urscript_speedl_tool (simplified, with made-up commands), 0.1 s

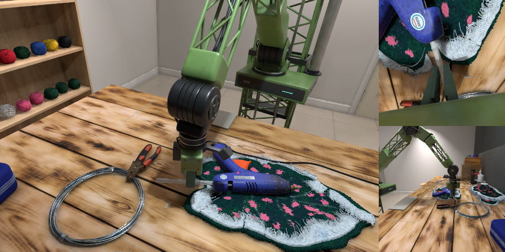R 23 471 460, 1 100 0, -4 0 -100, 9. Base. Camera 490, 2 53 85, 100 -4 0

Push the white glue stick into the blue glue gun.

speedl(in_tool([0.081, 0.001, 0.004, 0.00, 0.00, 0.00]), a=5)
rq_move(255)
set_base([0.000, 0.000, 0.00])
